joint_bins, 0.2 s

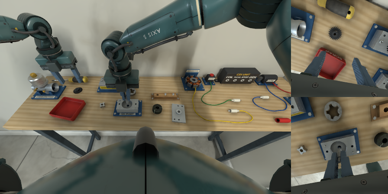R joints 116 -5 -119 88 -59 63 -101, 404 78 982, 0 0 -100, -1 -100 0, 8. L joints 118 55 -125 95 -75 78 -140, 481 326 1004, 0 0 -100, 12 -99 0, 62. Torso joints 413. Base. Head 0 50. Camera 106 0 1336, 64 0 -77, 0 -100 0

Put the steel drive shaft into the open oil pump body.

127 127 127 128 127 127 129 1 128 128 128 128 128 128 128 145 128 128 128 128 128 128
